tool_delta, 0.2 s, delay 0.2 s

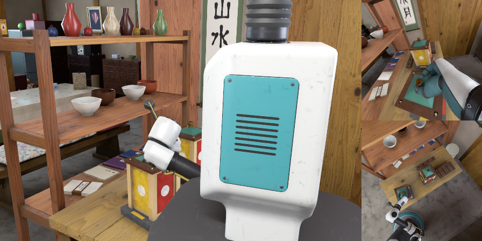R -81 388 1019, -55 66 52, 69 0 73, 13, tips 17 25 125, 16 61 126, 6 45 63, -10 42 56, -22 42 51. Base. Camera 640, 0 27 96, 100 -1 0

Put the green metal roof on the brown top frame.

R539494473495501504538t499477498i499529500m500500506r500499507l500498505 B500500500
